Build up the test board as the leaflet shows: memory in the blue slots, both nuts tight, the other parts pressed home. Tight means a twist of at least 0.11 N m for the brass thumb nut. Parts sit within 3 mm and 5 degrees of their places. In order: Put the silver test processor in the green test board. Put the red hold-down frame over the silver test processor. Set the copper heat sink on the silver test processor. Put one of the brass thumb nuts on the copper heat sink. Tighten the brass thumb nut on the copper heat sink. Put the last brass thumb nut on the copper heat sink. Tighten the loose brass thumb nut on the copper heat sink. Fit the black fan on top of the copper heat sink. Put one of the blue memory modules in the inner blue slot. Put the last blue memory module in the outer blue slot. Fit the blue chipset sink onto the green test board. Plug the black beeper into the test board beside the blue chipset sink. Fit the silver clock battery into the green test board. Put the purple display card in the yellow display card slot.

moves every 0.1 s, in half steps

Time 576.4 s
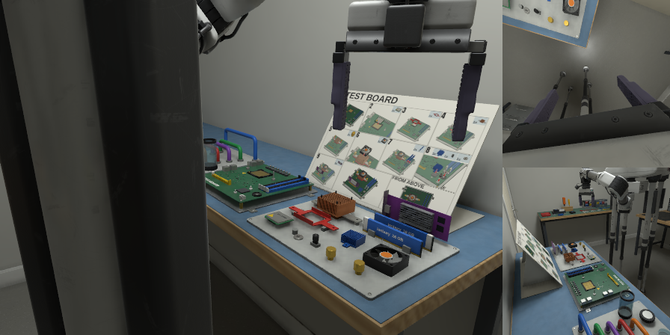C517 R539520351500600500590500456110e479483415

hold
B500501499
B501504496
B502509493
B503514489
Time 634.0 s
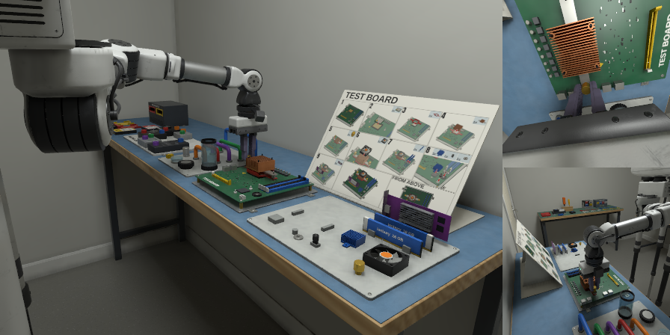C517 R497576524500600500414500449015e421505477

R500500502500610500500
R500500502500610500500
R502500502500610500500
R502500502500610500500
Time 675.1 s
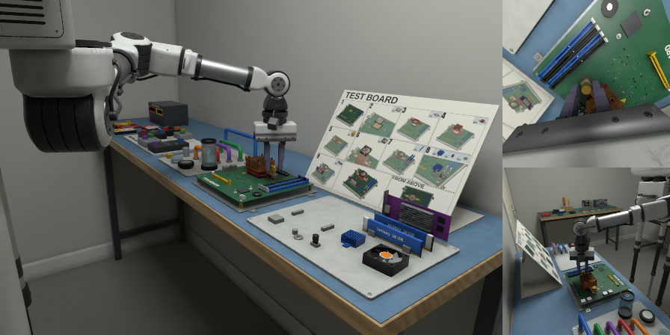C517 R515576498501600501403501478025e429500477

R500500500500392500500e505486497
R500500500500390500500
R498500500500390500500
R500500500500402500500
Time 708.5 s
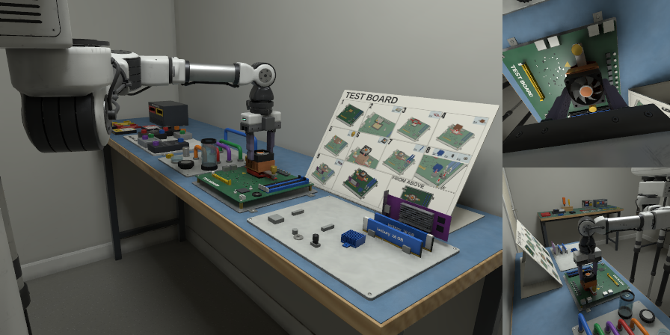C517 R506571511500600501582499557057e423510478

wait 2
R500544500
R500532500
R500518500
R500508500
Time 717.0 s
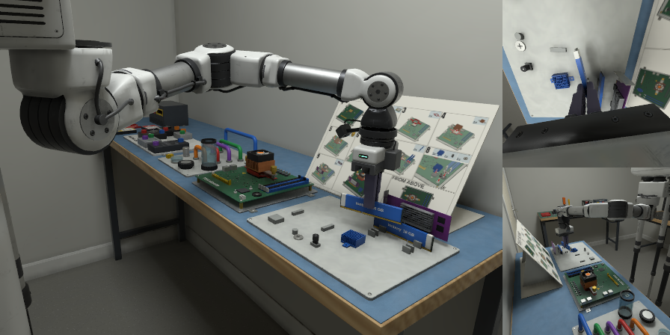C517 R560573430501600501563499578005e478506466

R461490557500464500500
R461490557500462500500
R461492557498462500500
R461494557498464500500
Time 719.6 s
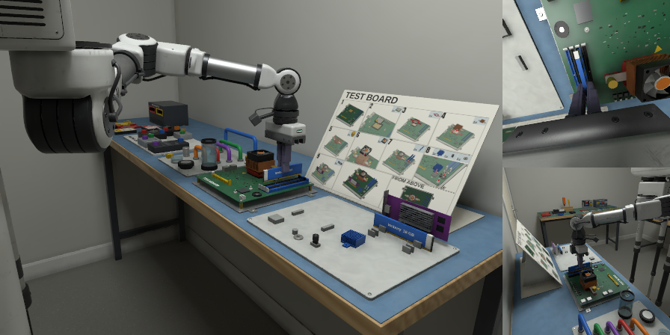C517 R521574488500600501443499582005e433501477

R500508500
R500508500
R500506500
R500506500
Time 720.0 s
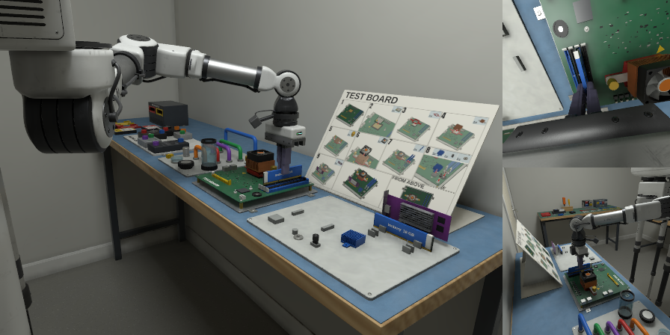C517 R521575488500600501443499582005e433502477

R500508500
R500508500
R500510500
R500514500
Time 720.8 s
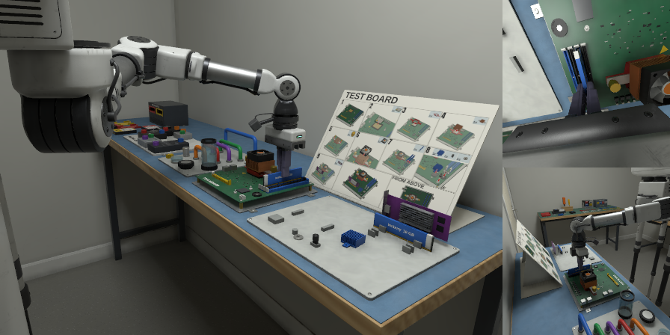C517 R521577488500600501443499582005e433503478

R500536500
R500542500498500500500
R500542500
R500540500
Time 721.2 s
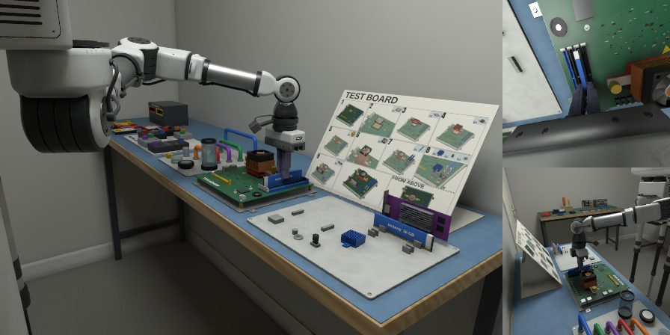C517 R521578488501600501443499582005e433504478

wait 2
R500538500
R500528500
R500516500
R500506500
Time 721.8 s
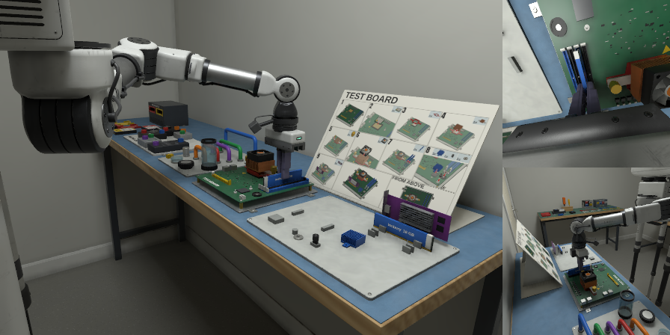C517 R521578488501600501443499582005e433503478

R500498500
R500496500
hold
hold
R500500500500500500500
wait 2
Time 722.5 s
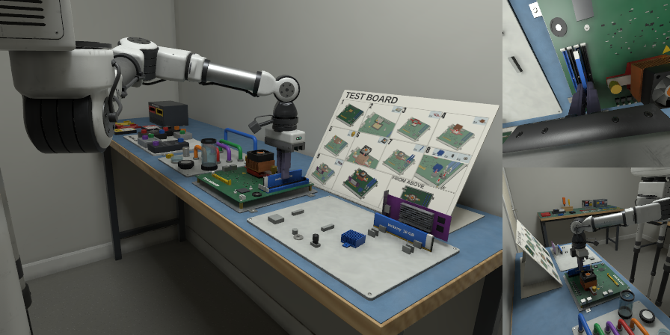C517 R521578488501600501443500582005e433503478

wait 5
R500500500500500500515
hold
hold
hold
hold
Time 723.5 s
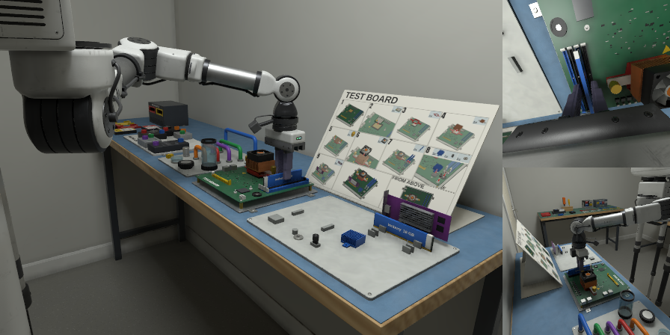C517 R521578488501600501443500582020e433503478

hold
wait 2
R500486500
R502472498500502500500
R513468485500512500500
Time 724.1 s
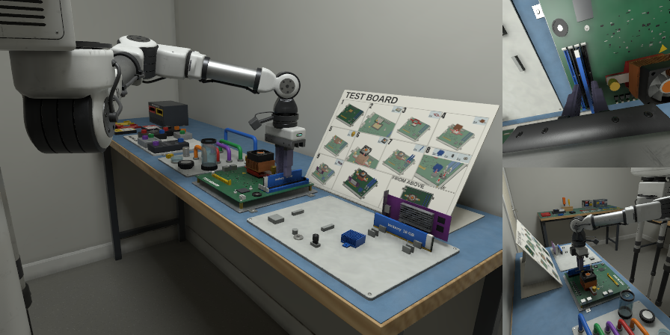C517 R521575488501600501443500582020e433502477

R526474468500522500500
R537482455500530500500
R542490450500534500500
R544494448500536500500
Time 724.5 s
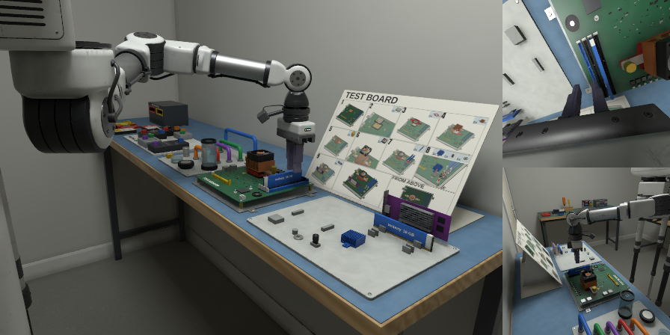C517 R528571479501600501461500592020e439500477

R544496446500536500500
R544496446500536500500
R545498445500536500500
R546500447500536500500
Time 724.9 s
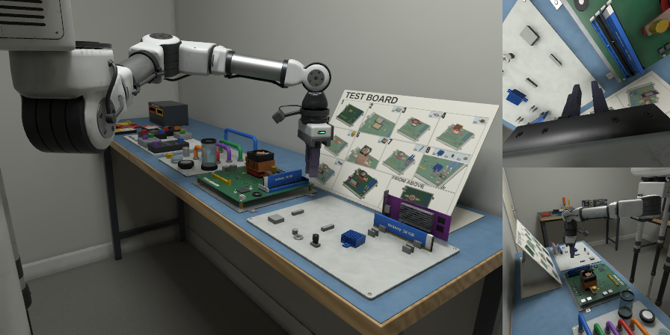C517 R538570467501600501487499599020e449501476

R544502448500536500500
R544502448500536500500
R544502446500538500500
R544502446500538500500
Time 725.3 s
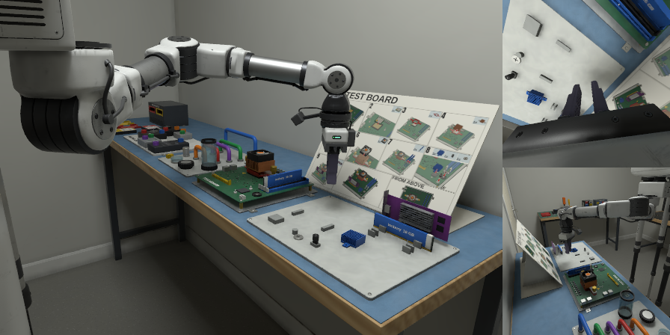C517 R548570456501600501515499599020e460503473

R544502448500536500500
R544504448500536500500
R544504448500536500500
R546506447500536500500
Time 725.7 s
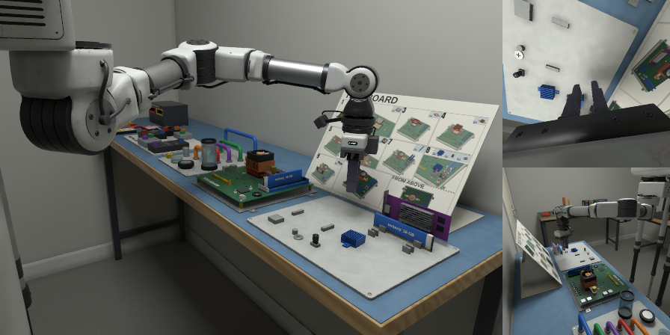C517 R557571445500600500541499591020e471505469

R545506445500536500500
R544508446500536500500
R544508448500536500500
R544510448500536500500
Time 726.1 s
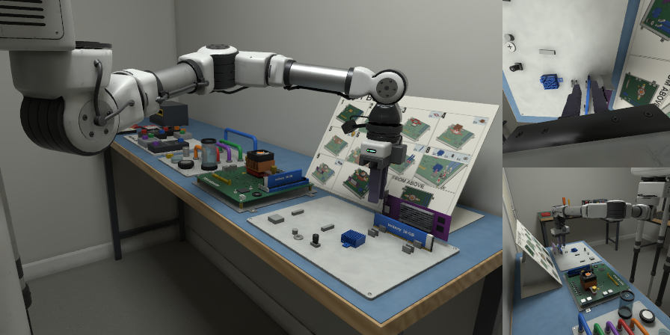C517 R567572433500600500564500576020e483507463

R542514450500536500500
R535516456500530498500
R529514465500524498500
R518512480500514500500
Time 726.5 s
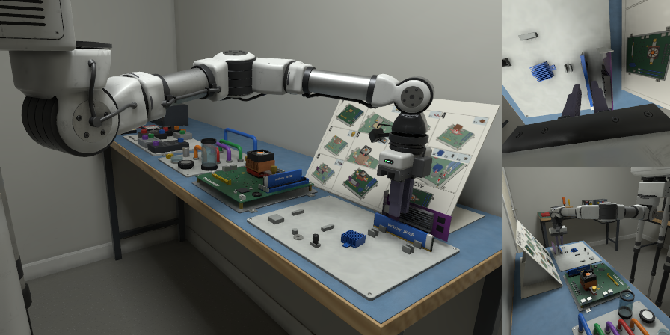C517 R575576424500600500580500560020e492510457

R508512490500506500500
hold
hold
hold
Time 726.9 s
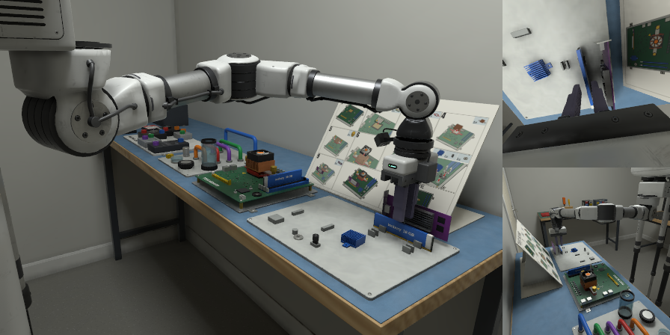C517 R576577422500600500582500557020e493511456

R502500500
hold
hold
hold
R500508500
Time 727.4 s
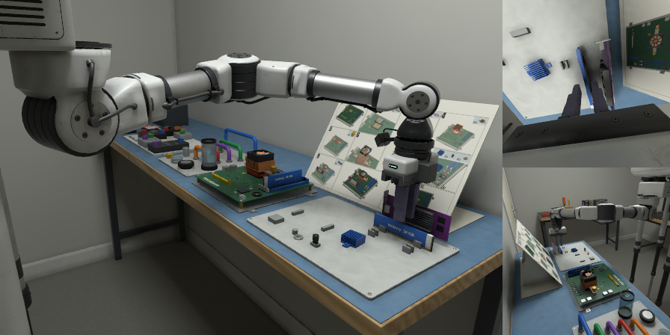C517 R577577422500600500582500558020e493511455

R500518500
R500524500
R500524500
R500520500
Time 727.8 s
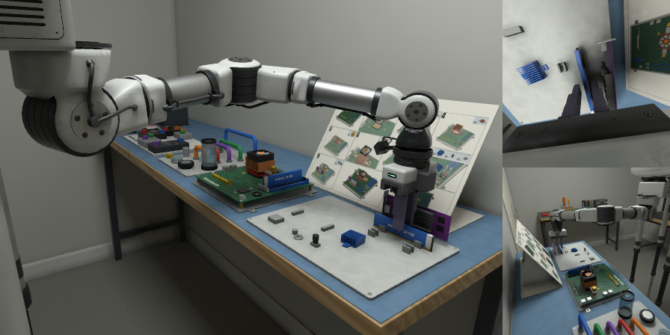C517 R577582422500600500582500558020e494513456

R500514500
R500506500
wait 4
R500500500500500500480
hold
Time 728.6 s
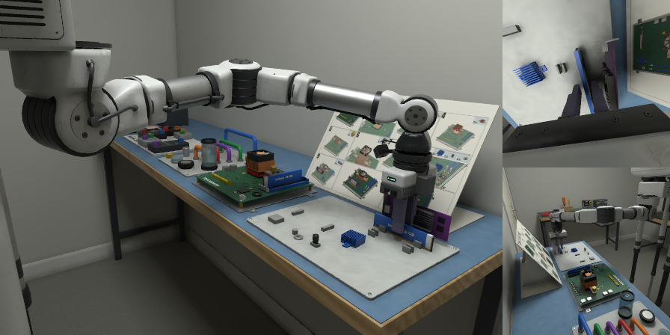C517 R577583422500600500582500558020e494514456

hold
hold
hold
hold
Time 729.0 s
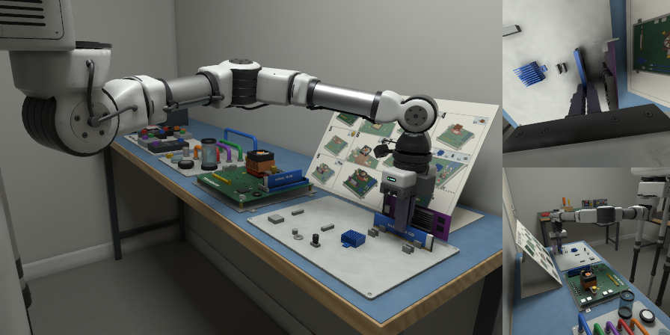C517 R577583422500600500582500558005e494514456

hold
hold
R500486500
R497472503500502500500
R485466516500512500500
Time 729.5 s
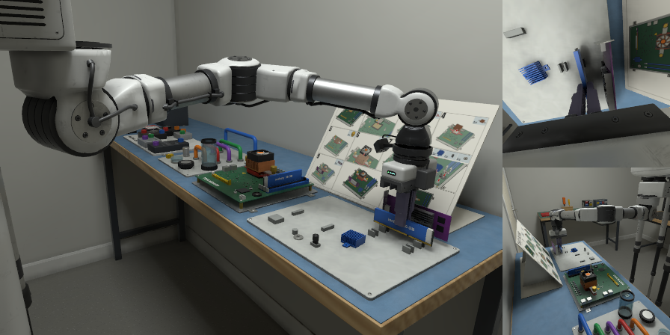C517 R576580423501600500583499556005e493513456

R472470531500524500500
R464476543500532500500
R461482547500534500500
R460488550500536500500
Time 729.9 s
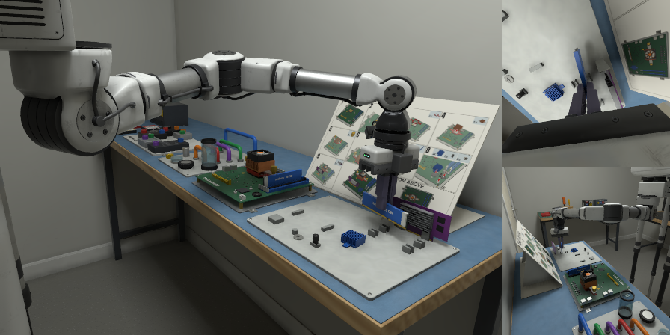C517 R568575432501600500594499535005e485510462

R458490550500536502500
R458490550500536502500
R458490550500536500500
R458492550500536500500
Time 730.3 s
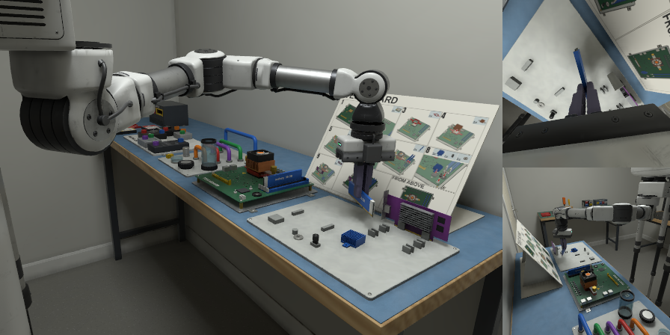C517 R559573443501600500600499509005e474509469

R458492550500536500500
R460494550500536502500
R460494550500538502500
R458494550500538500500
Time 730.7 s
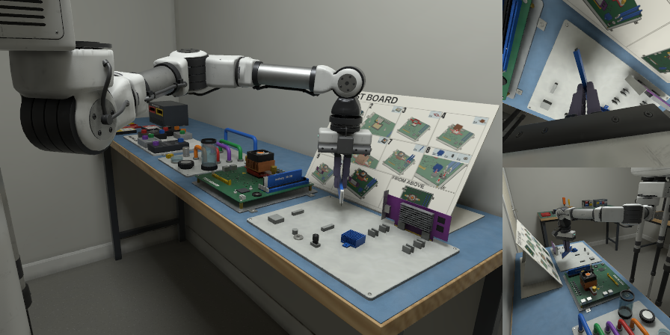C517 R550571453500600500598500481005e464509473

R458496550500536500500
R458496550500536500500
R459498548500536502500
R459498548500536502500
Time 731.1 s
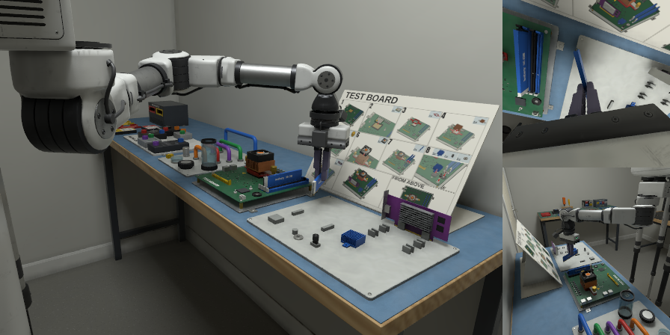C517 R541571464500600500589500455005e453509477

R460498550500536500500
R458500550500536500500
R458502550500536500500
R458502550500536500500
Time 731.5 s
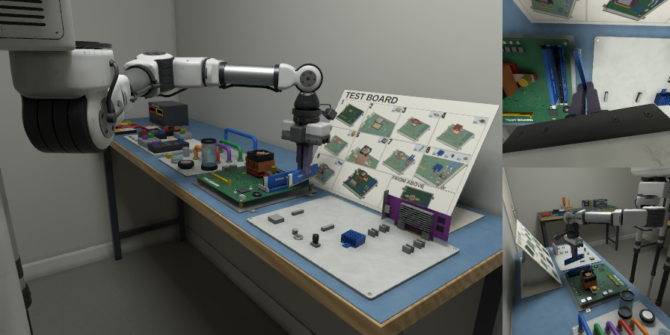C517 R532571473500600500576500435005e443511478

R459504548500536500500
R466508540502530500500
R474510530502522500500
R485512517500514502500
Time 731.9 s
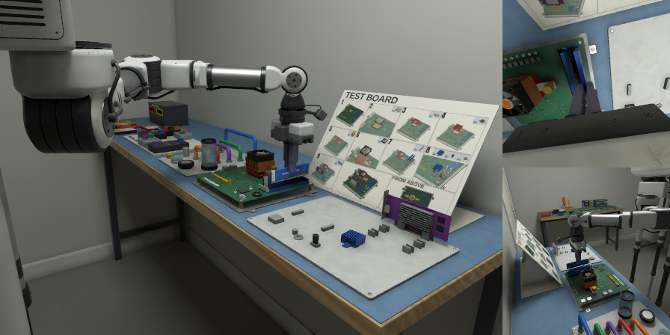C517 R524572483500600501559500419005e435512479

R494510510
R498506502500502500500
hold
hold
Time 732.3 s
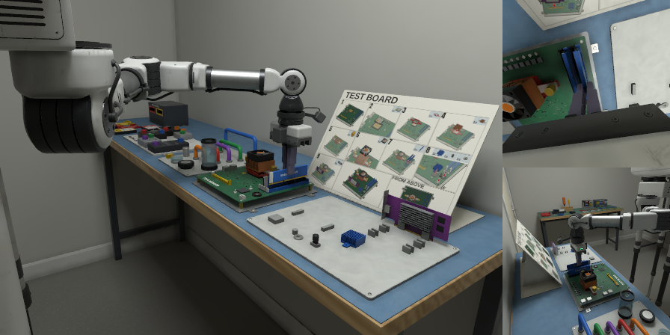C517 R524574483500600500558500418005e434513479

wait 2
R500504500
R500508500
R500508500
R500506500
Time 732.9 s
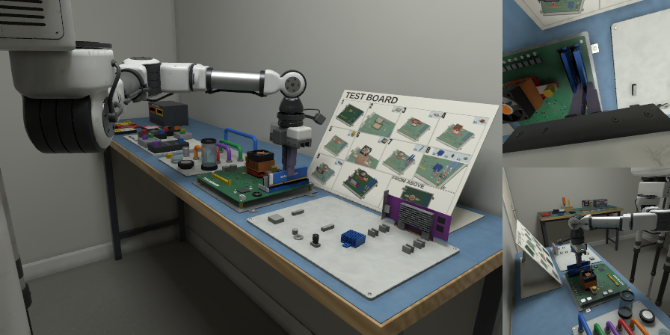C517 R524575483500600500558500418005e434514479

R500506500
R500506500
R500506500
R500510500
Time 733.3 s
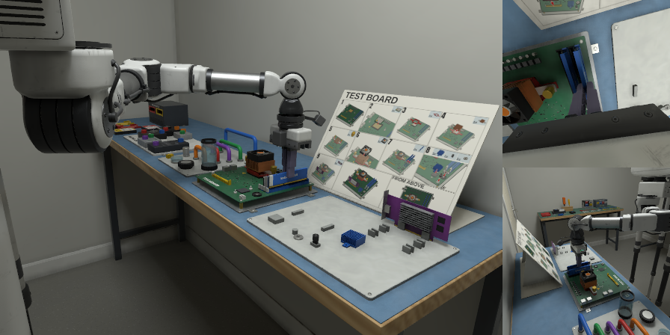C517 R524576483500600501558500418005e434514479

R500514500
R500518500
R500524500
R500528500
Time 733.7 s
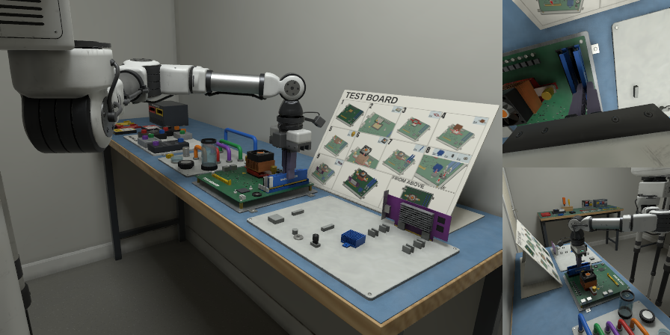C517 R524577483500600501558500418005e434515479

R500532500
R500536500
R500542500
R500546500
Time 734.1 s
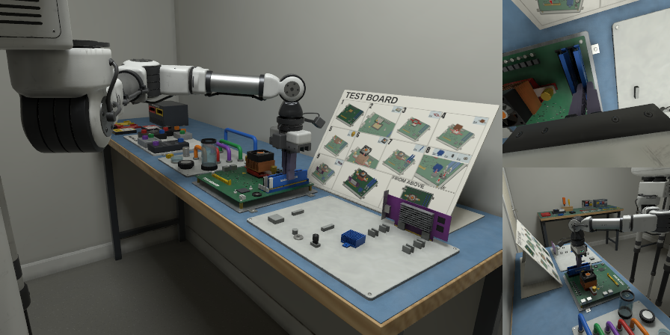C517 R524578483501600501558501418005e435515479

R500544500
hold
hold
R498538500
R498526500
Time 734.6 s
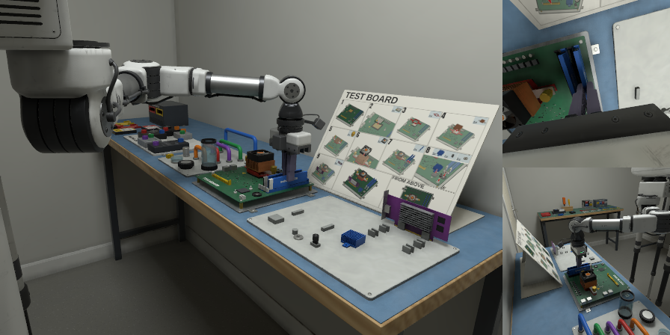C517 R524578483501600501558501418005e435516480

R498514500
R498504500
R498498500
R500496500
hold
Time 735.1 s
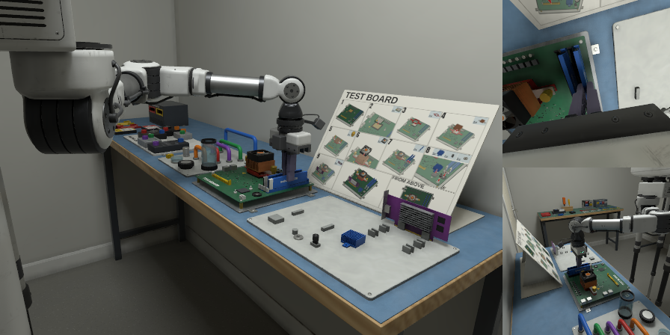C517 R524578483501600501558500418005e434515479

hold
R500500500500500500500
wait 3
R500500500500500500510
R500500500500500500508
hold
hold
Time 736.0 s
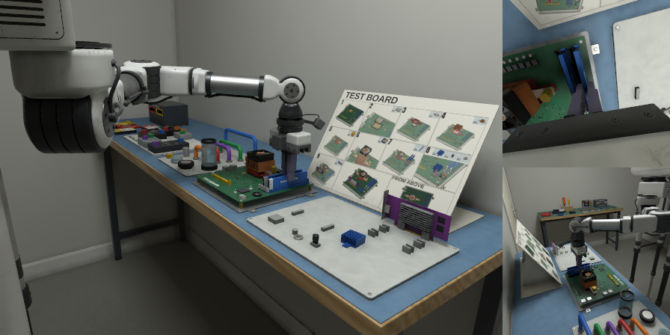C517 R524578483501600501558500418015e434515480

hold
hold
R500498500
R498490500
R498482500
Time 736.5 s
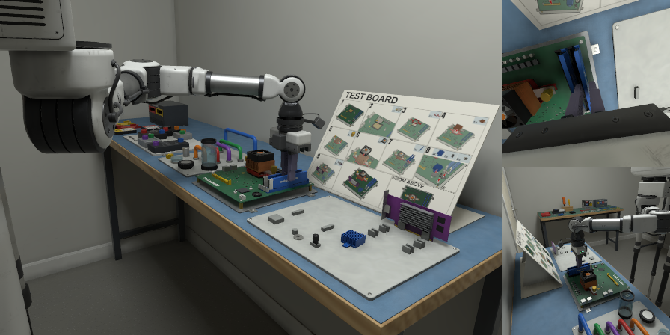C517 R524577483501600501558500418013e434515479

R500482500
R500486502
R500492502
hold
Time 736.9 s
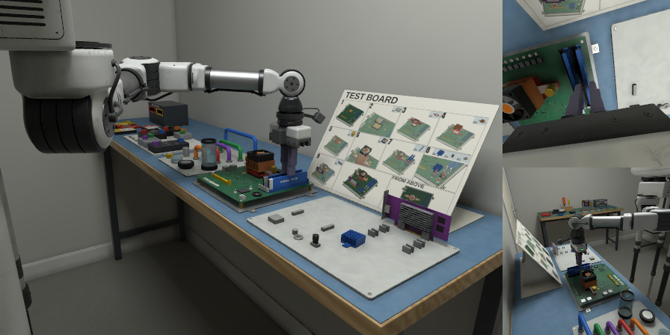C517 R524574483501600501558500418013e434513479

hold
R507492484500500500534
R515486464500498500500
R525488435500496500500
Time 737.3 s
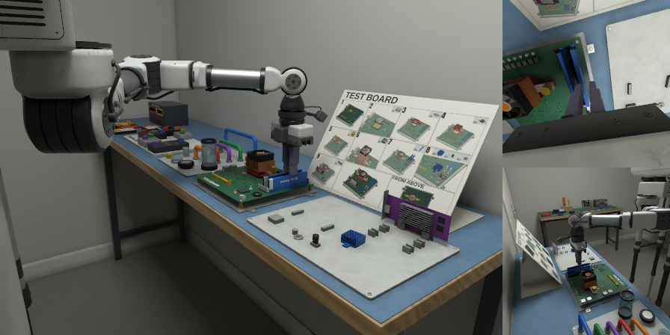C517 R525572480501600501558500418013e435512479

R534494413500494500500
R540500399500494500500
R541504397500494500500
R541508397498494500500
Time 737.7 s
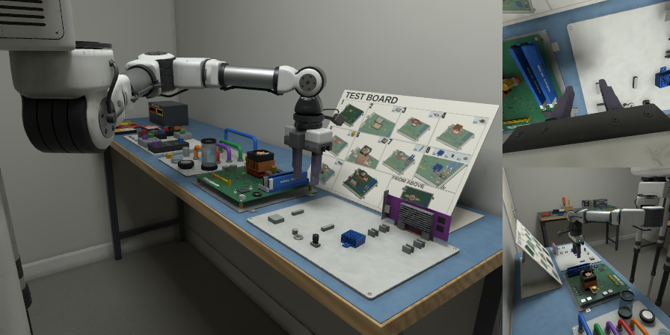C517 R534572460501600501561501421047e445510478

R542510399498494500500
R542512399500494500500
R540514399500494500500
R539518397498494500500
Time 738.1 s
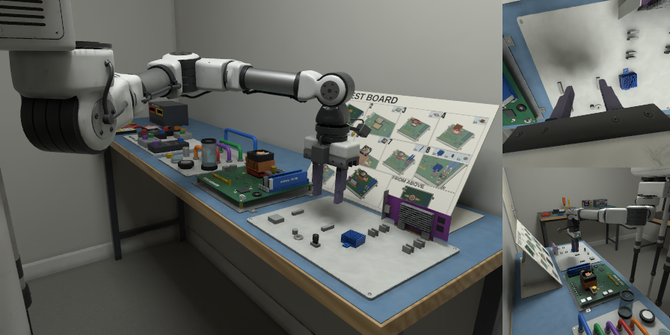C517 R543575438501600501565501424047e461511474

R540520401498494500500
R533522417
R525524437500498500500
R514520462
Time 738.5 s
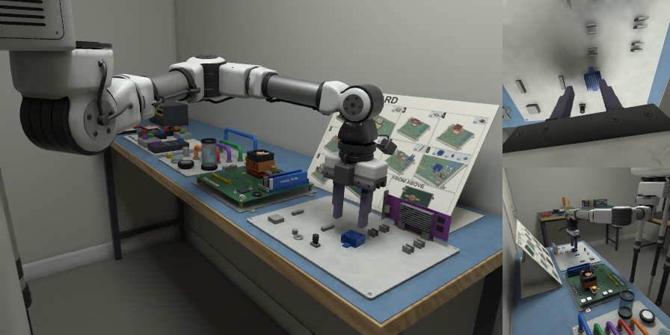C517 R550579420500600501567501426047e475513468

R506514482
hold
hold
hold
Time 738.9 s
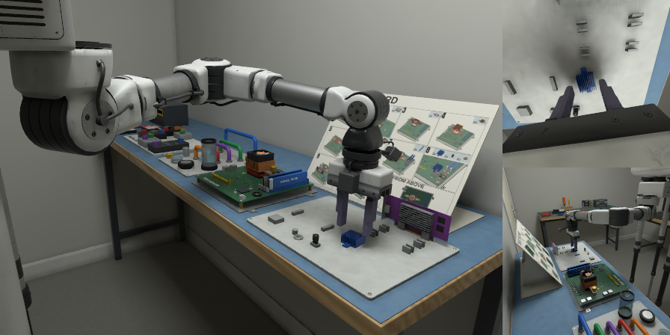C517 R551581417500600501568500426047e477513468

hold
hold
R500510500500498500500
R500518500
R500522500
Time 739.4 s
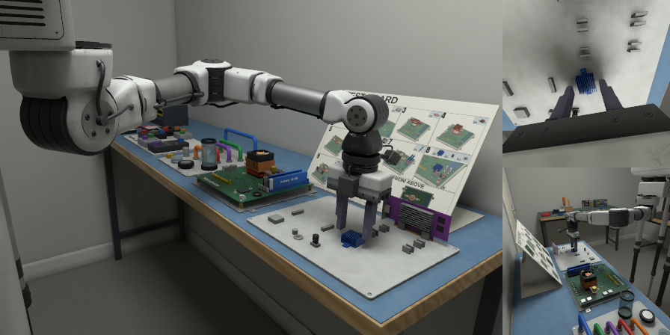C517 R551584417500600501568500427047e477514468

R500522502
R500520502
R500514500
hold
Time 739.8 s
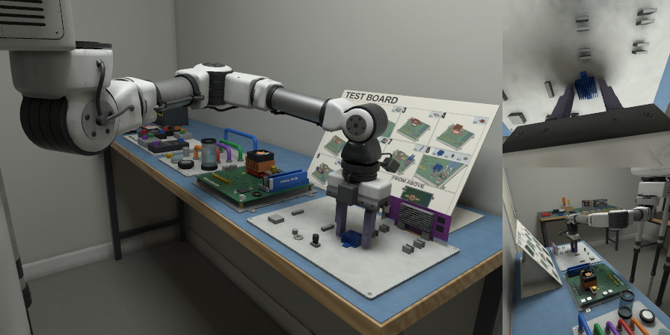C517 R551587418500600501568500427047e478516468

R500502500
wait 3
R500500500500500500460
R500500500500500500460
R500500500500500500460
hold
R500500500500500500460
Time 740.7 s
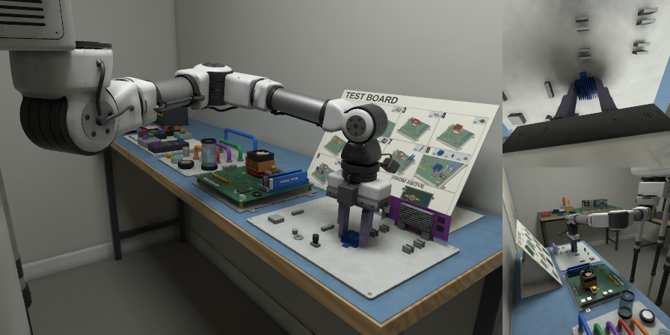C517 R551587418500600501568500427033e478517468

R500500500500500500490
R500500500500500500490
R500500500500500500490
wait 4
R493486508
R481472518500502500500
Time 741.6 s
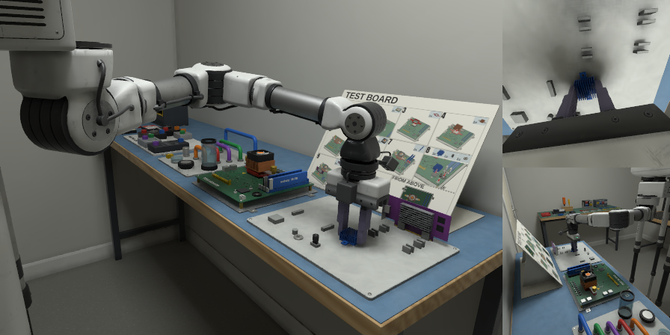C517 R550586419500600501568500427033e477516468

R460466541500504500500
R440470564500504500500
R431476576500504500500
R425480578500504500500
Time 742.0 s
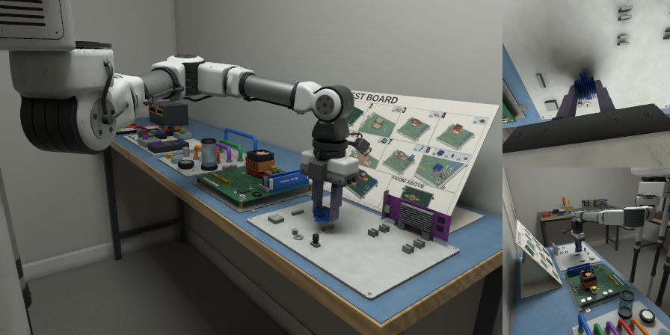C517 R537580432501600501566500425033e461512474

R423484578500506502500e397498526
R425486580500506502500
R425488580500506502500
R423490580500504500500
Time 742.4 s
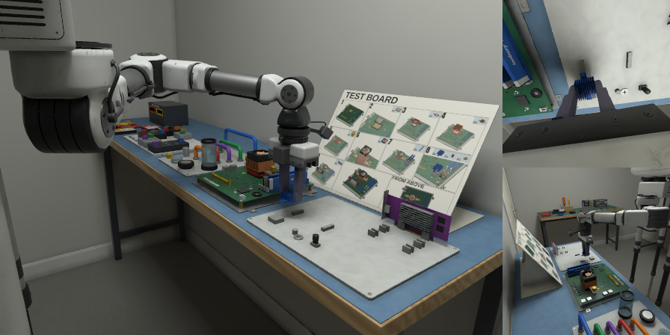C517 R520577449500600501562500422033e439511479

R423492580500504500500
R425496580500506500500
R425498580500506502500
R427502577500506502500
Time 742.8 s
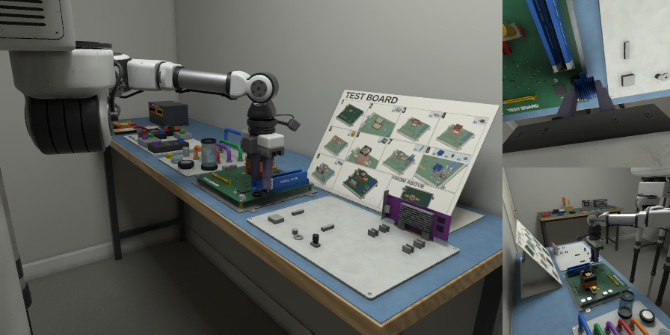C517 R504576467500600500559500419033e417511478

R437506567
R452512551500502500500
R472512531500502500500
R488510513
